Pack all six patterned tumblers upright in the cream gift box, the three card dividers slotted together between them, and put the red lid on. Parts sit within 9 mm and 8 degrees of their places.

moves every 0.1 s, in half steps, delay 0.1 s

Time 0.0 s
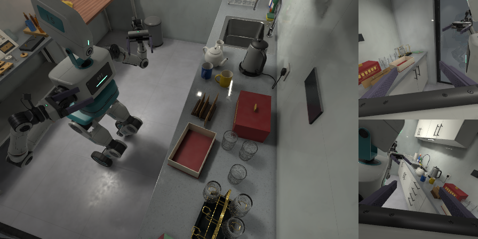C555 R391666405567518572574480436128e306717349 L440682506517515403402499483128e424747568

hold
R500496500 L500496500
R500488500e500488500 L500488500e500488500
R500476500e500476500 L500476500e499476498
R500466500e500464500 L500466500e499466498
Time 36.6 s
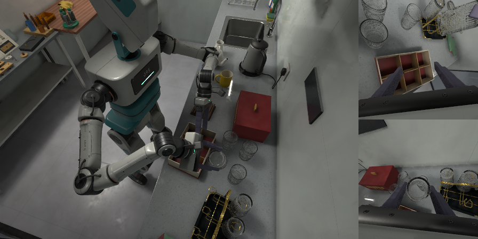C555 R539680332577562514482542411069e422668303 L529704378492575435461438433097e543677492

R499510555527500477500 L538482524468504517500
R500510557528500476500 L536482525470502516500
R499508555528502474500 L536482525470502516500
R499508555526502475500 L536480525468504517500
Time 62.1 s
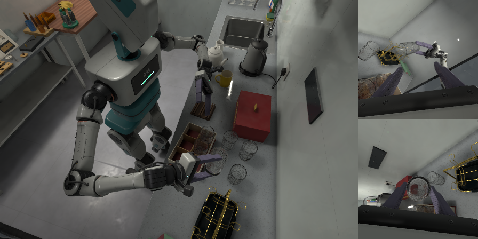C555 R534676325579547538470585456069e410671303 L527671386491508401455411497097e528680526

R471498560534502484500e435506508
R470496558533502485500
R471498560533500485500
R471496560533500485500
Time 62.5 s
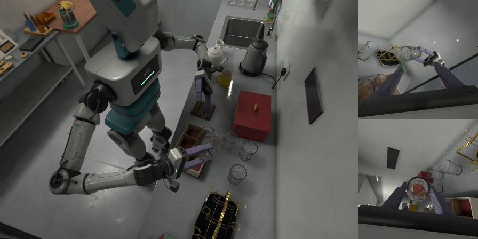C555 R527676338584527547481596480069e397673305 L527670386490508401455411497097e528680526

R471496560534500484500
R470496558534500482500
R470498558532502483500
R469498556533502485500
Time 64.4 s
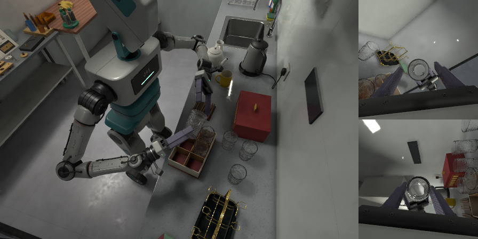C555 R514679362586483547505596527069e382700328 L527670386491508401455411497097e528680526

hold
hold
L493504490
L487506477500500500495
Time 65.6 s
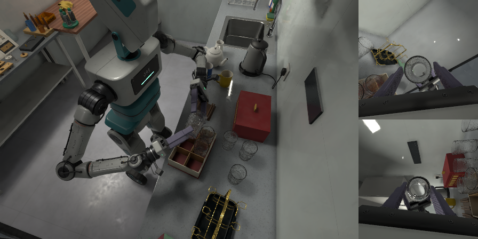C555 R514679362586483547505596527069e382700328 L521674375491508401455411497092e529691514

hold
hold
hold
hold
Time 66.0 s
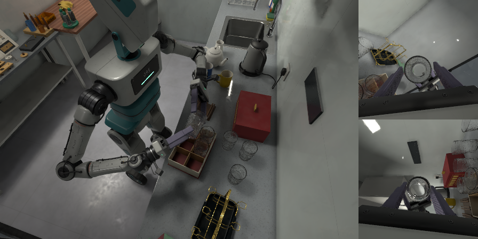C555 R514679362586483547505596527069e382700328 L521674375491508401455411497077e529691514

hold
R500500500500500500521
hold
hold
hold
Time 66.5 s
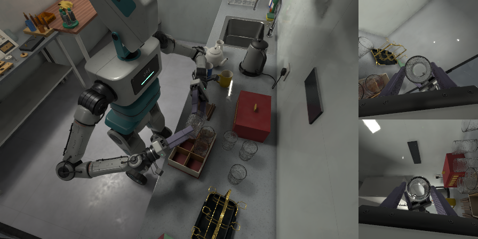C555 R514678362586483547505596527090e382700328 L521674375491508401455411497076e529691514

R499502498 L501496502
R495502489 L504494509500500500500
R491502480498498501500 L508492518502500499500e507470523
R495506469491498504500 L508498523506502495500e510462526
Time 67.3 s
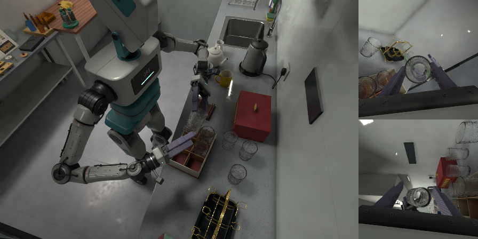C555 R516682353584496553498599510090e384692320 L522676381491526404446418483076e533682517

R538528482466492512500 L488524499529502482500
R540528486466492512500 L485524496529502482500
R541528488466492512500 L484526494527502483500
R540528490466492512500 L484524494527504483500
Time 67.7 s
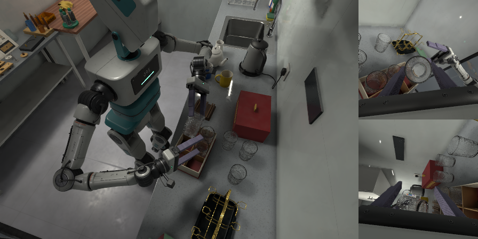C555 R525688349580517557490598484099e396684310 L519682380495549413435432465076e539678506

R541526489466492512500 L484524494529504482500
R541526489466492512500 L483526492529502482500
R541526488466494512500 L483526492529502482500
R541526488466494512500 L484526494529504482500e515458420
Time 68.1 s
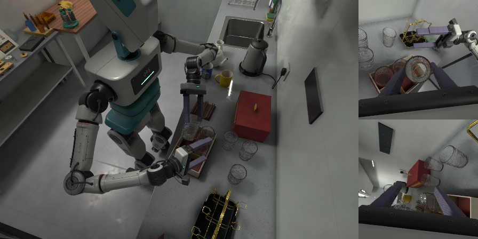C555 R534694347575539554483590459099e410681307 L516688379502568427426452453076e545672490

R541526488466492512500 L484526494529504482500
R541526488466492512500 L484528494529502482500
R541526488466492512500 L484530494529502482500
R541526488466492512500 L484532494529502482500
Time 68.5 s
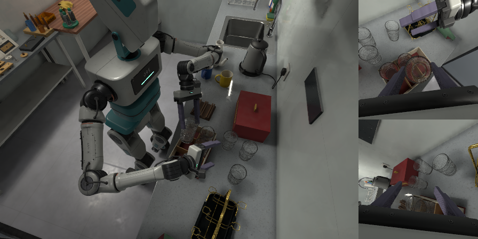C555 R543700344567558546479574436099e425679307 L513695377512582445419475446076e546664472

R540526486466492512500 L487536495529502482500
R542524485467492509500 L488538497525502484500
R542524485467492509500 L489540496521502488500
R540524486466492512500 L493534499512502492500
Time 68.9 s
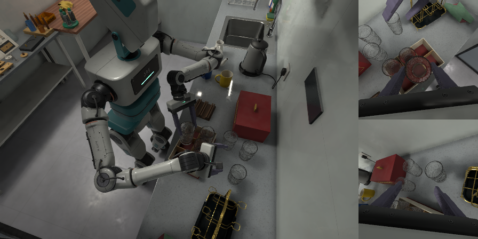C555 R552706340559574533479554419099e440675309 L510704376522590462417497444076e543660457

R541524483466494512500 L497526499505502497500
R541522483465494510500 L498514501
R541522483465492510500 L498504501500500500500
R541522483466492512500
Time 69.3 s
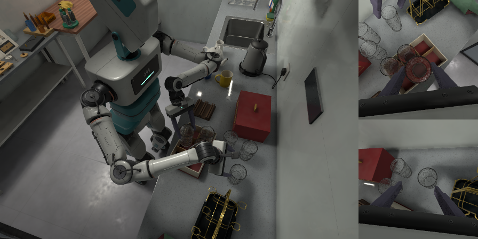C555 R561711337550585516480529406099e454669315 L510708376523590464417499445076e543661456

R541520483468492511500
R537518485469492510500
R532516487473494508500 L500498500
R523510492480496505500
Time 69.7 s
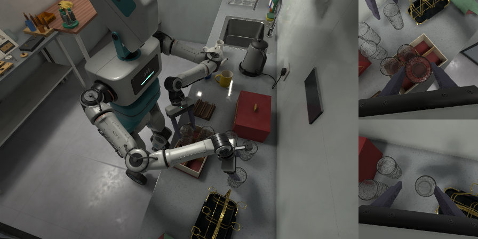C555 R569715333543590498484506401099e467664323 L509707376523590464417499445076e543661456

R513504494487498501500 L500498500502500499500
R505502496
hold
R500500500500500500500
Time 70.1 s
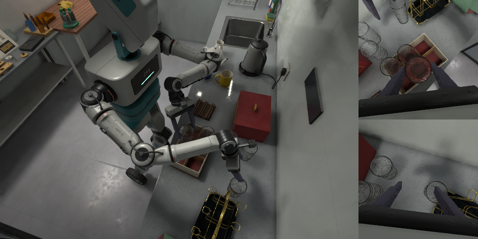C555 R571716332542591494485500401099e469663325 L510707376523591465417500445076e542661455

hold
R500500500500500500492 L500500500
R499500494500498500500 L500512500
R499500483500494500500 L500526500
R495500465500490500500 L498546501
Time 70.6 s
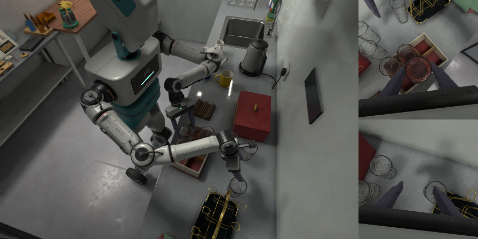C555 R571716331542591494487500401091e469663325 L510710376523591465417500445076e542663456

R491498449502488499500 L498562501498498501500
R491500443500486500500 L498562501
R492500444500484500500 L499552503
R495498460500488500500 L501536502
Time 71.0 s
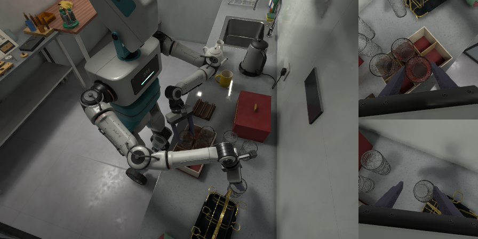C555 R569716319542591499498500400091e466663322 L509723376524590464417499444076e541670458

R496498473500494500500 L500522500
L498510501
hold
R500502500
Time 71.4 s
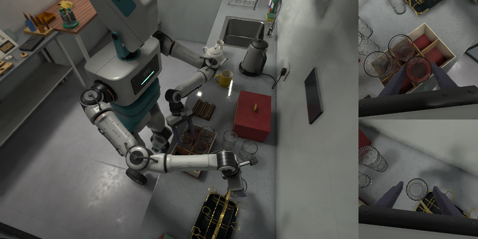C555 R568716316542591500501500400091e466662322 L509726376524590464417499444076e541671458

hold
hold
hold
R498510501
R499524503
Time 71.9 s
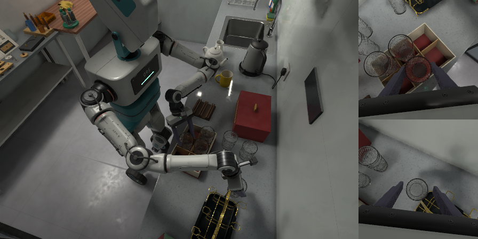C555 R568716316542591500501500400091e465663322 L509726376524590464417499444076e541671458

R499538503
R501546502
R500542500
R500530500
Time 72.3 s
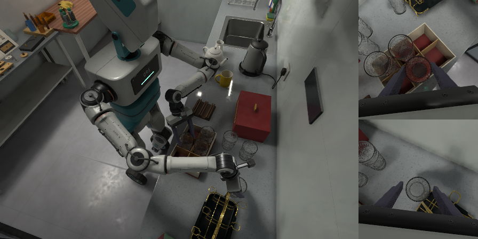C555 R568724316542591500501500400091e465667323 L509726376524590464417499444076e541671458

R500516500
R500504500
hold
R499500498500500500477 L498504501503500501510
hold
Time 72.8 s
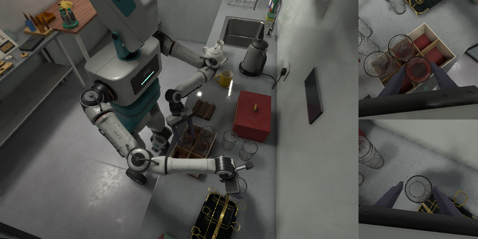C555 R568727316542591500501500400091e465668323 L509726376524590464417499444076e541671458

R500500500
hold
R500498500 L501498502
R500488500500500500492 L501486502
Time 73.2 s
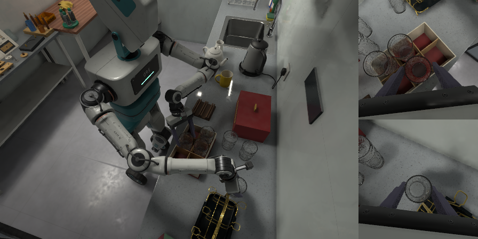C555 R568727316542591500501500400075e465668323 L509727376523591465417500444086e541671458

R500472500 L503472501500500500512
R502444499 L509448500
R498420501 L518428500
R491406509499498498500 L543430502500496500500
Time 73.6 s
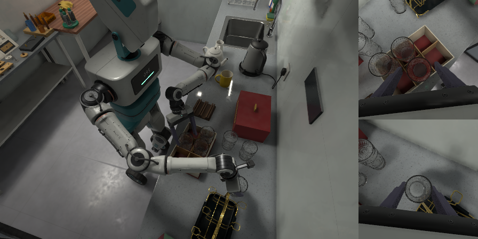C555 R568719316542591500501500400075e465663322 L511718376523591465417500444098e542666458

R479406516500494500500 L568446504500494500500
R458424528500490500500 L591474506500492500500
R438448542502488499500 L603498507500492500500
R423478552502486499500 L607514507500492500500
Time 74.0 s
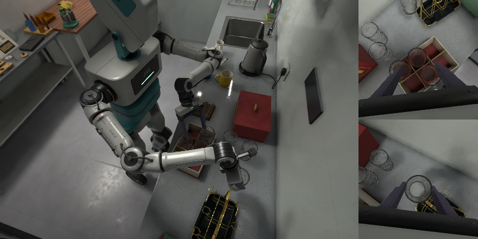C555 R561702321542591502506499400075e458658315 L527709377525591466420499440098e546662467

R414498558501484502500 L609518506499490498500
R410512562501482502500 L610520508499490498500
R410514562503482501500 L607518507499492498500
R410516562503482501500 L600516506499492498500
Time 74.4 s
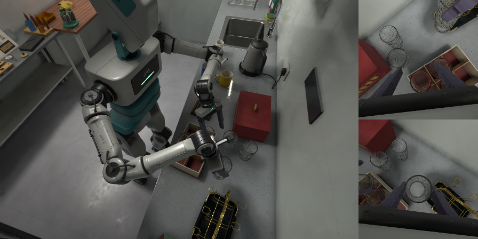C555 R543701333542590507517499402075e444661307 L551713379527591468424500435098e547663474

R411516559501484502500 L587514506500492500500
R418516556501486502500 L562510504500494500500
R430518548501486502500 L537506503
R452516534503490501500 L516502501
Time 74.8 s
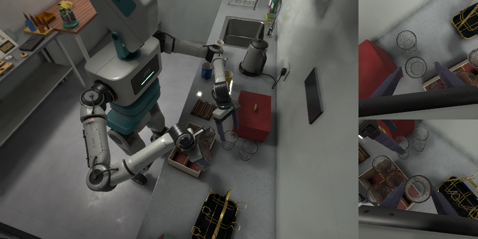C555 R525705346541591511528499404075e432663304 L567716380528591469427499432098e547663475

R472514520503494501500
R489508510
hold
hold
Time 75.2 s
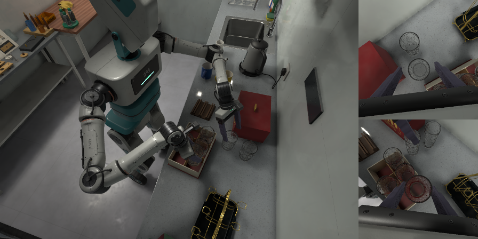C555 R520707349540591514532500405075e430664303 L568716380529591469427500431098e547663476

hold
R501510497 L500500500
R502526495499500498500 L500502500
R502548495 L500512500
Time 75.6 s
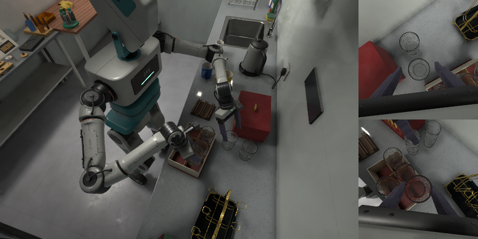C555 R520709349540591514532500405075e429666303 L569716380529591469427500431098e547663476

R501562497 L500524500
R500562500 L500538500
R498552501 L499546498
R498536501 L499540498e497512499
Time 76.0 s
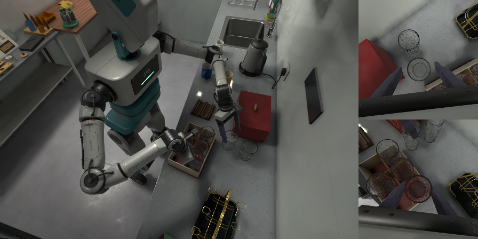C555 R520722349541590514532500405075e427671304 L569722380529591469427500431098e546667476

R498524501 L499528498
R500510500 L500514500
hold
hold
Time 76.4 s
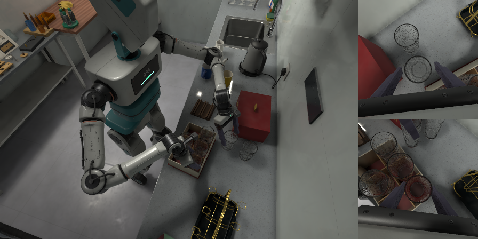C555 R520726349540590513532500405075e427672305 L568728380529591469427500431098e546668476

hold
R500500500500500500510 L500498500500500500469
hold
hold
hold
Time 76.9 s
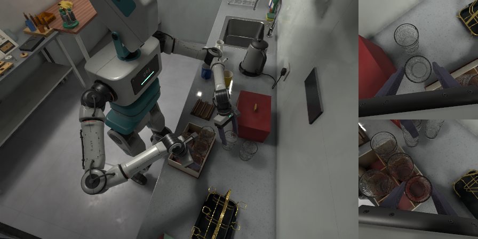C555 R520726349540591513532500405075e427672305 L568727380529591469427500431076e546668476

hold
hold
R500494500 L500494500
R500484500 L500482500
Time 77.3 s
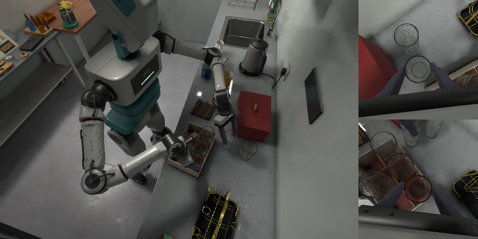C555 R520726349540591514532500405085e427672305 L568727380529591469427500431076e546668476

R500462500 L502456499
R500438500 L500428500
R510422502500500500514 L498404501
R528418507 L496392502
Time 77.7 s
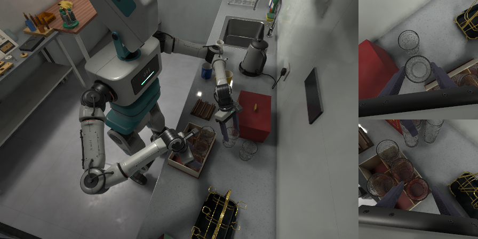C555 R521714349541590513532500405085e429668304 L568713380528591469427500431076e547662475

R551432514500502500500 L484392503499504498500
R573458519501504497500 L462400509499510498500
R590486522500506496500 L439418520500516500500
R600508524500506496500 L418442527500520500500
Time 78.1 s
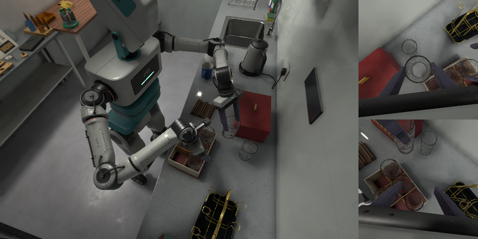C555 R536704352542590513530500404099e445665308 L560692382527591467423500437076e548652476

R602520525502506495500 L402464531500524500500
R602522525501506493500 L394480532501526502500
R602524525499506494500 L392490533501526502500
R602524525499506494500 L392500533500528500500
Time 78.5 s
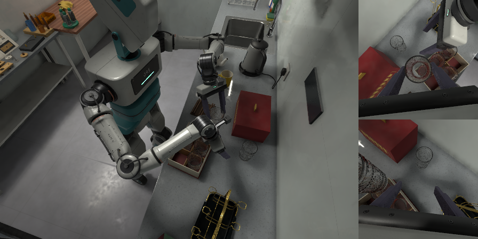C555 R558708358545589512526500403099e462666319 L538687389521591463412500452076e549650481

R602524525501508493500 L399518530500526500500
R603524522501508493500 L414546525501520502500
R599522522501506493500 L440570517501514502500
R589520520499504494500 L468582511501508502500e497540512
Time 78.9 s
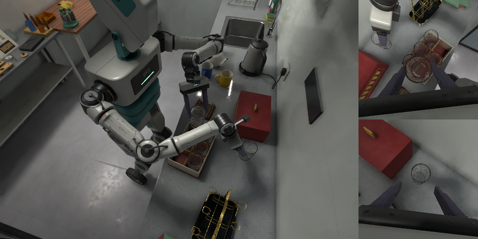C555 R580713363548587511521501402099e476665335 L520695394515590460406501466076e548656483

R571516515499504494500 L486572507501504502500e496534515
R546510509 L495550503
R526504503 L497526499
R511502499499502498500
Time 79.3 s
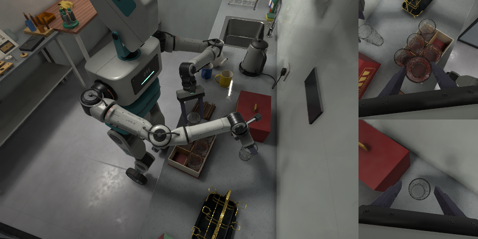C555 R591716366550586510519500402099e483663347 L519707395514591460405500468076e548661485

L500500500
hold
hold
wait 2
R500502500
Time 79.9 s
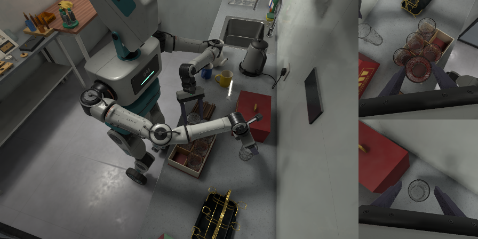C555 R591716366550586509519500402099e483663347 L519708395514591460405500468076e548662485

hold
hold
hold
L500510500
R500502500 L500526500
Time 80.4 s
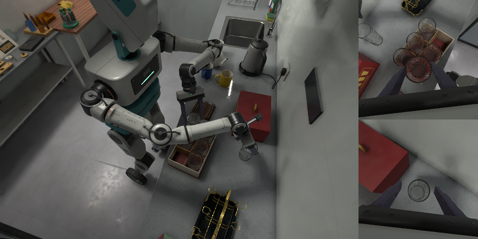C555 R591716366550586509519500402099e483663347 L519708395514591460405500468076e548662485

R501510497 L500548500503500501500
R503522492 L501562502
R504536494 L498562501503500501500
R503546496 L498552501
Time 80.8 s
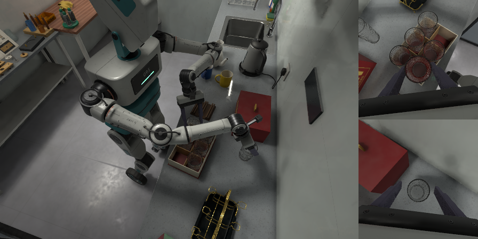C555 R592719364550586509519500402099e483665348 L519719395513591461405500468076e546669486

R499542498 L498536501
R499530498 L501522502
R500516500 L500508500
L498502501
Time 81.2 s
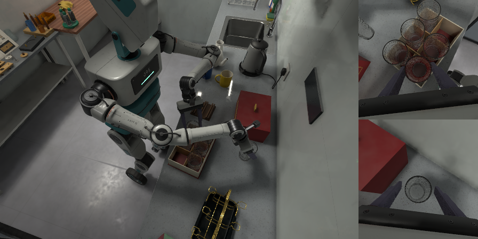C555 R592727364550586510519500402099e483668350 L519726395513591462405500468076e545672487

hold
hold
L500498500500500500500
hold
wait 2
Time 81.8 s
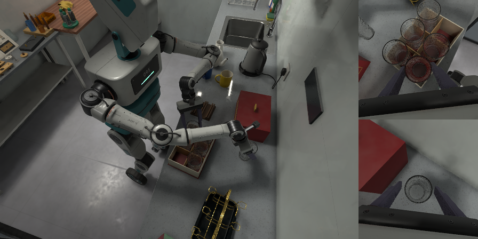C555 R592727364550586509519500402099e483668350 L519726395514591462405500468076e545672487

R499500498500500500468 L502500499500500500510
hold
R500500500 L500500500
hold
hold
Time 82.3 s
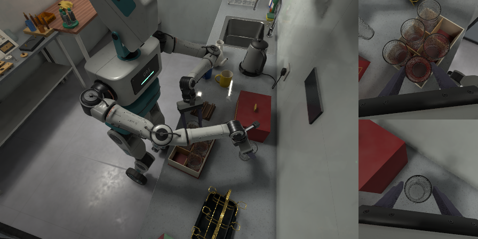C555 R592727364550586509519500402077e483668350 L519726395513591462405500468086e545672487

hold
R500496500 L500496500
R500486500 L498488501
R498466501 L498474501501500502500
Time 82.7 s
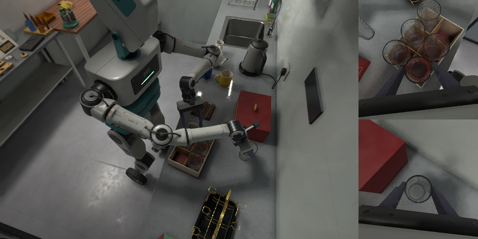C555 R592727364550586509519500402077e483667349 L519725395514591462405500468086e545671486

R496440502 L498450501
R487420500 L506428504500498500479
R471410498502498499500 L519416507500494500500
R449416495 L539422513502490499500
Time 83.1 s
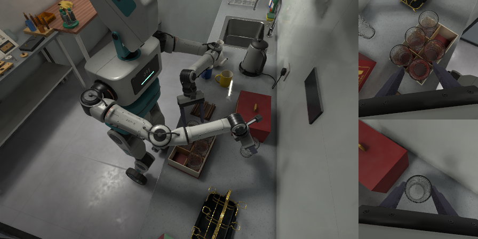C555 R588711364550586510519500402077e481662343 L520711396514591462406500466086e547664486

R429432494500496500500 L564440519502482499500
R413448492500494500500 L582464524500474500500
R402464493 L593486529500470500500
R397474493501496502500 L599502531499470498500
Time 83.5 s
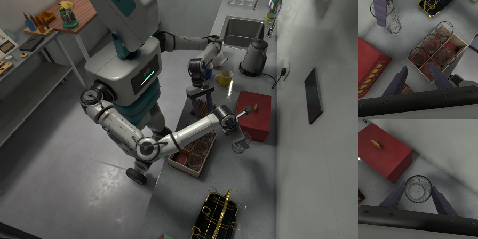C555 R570699363551585511521500402077e470661326 L537702401520592465413500450065e547659493

R395478494501494502500 L601508532499470498500
R395478494501494502500 L601510532499468498500
R397478493501494502500 L600508530499468498500e495496527
R397478493 L600508530499470498500e496494520
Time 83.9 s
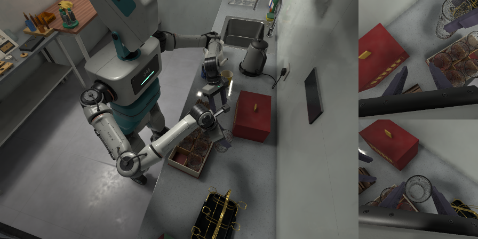C555 R548694361550586513525500403077e455661313 L559704408528591470427500431065e546659501

R397478493501496502500 L601508532499470498500e497496512
R396478496501494502500 L599510533499468498500
R395478494500494500500 L599508533501468497500
R397482493500496500500 L598508534501468497500
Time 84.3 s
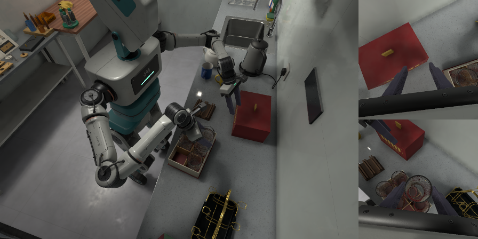C555 R526689360550585514528499404077e439660305 L581706415534591478446500416065e546659503

R397492493501496502500 L597508532499470498500
R406510493501494502500 L594508531499470498500
R425538495 L585508526499474498500
R446560497 L569506521499480498500
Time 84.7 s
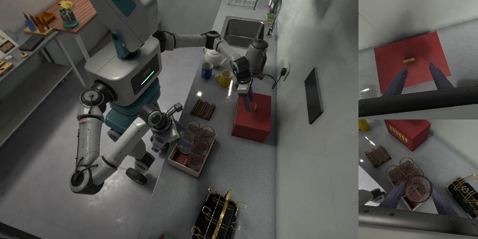C555 R506692358550585516531499405077e420660301 L601708421539591485465500406065e546659499

R469572499501498502500 L547504516501486497500
R487568500 L526502508501492497500
R496550500 L510500502499496498500
R498526501 L503500501
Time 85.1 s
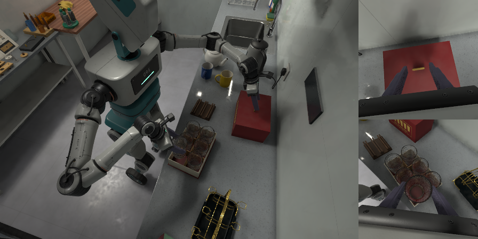C555 R502706358549586516532500405077e412665301 L608708424540591488472500404065e547659497

R498510501
hold
L498500501
hold
